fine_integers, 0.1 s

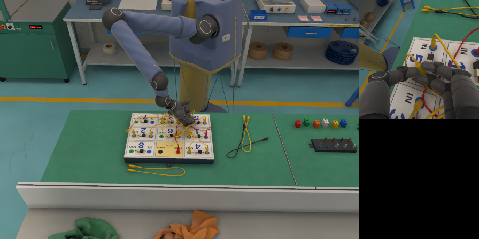R 373 -630 69, 18 63 -76, 82 -52 -24, 0, tips 0 -11 160, 15 13 162, -15 2 157. Base. Camera 1166 -1551 1194, -50 53 -68, 71 70 2
37299,-63044,6919,-22786,-11270,-6354,0,0,-1107,15991,1517,1269,16208,-1517,186,15741,0,0,0

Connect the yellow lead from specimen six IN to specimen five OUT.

37350,-63141,6379,-22784,-11253,-6350,0,0,-391,15488,1517,266,15705,-1517,202,15758,0,0,-2
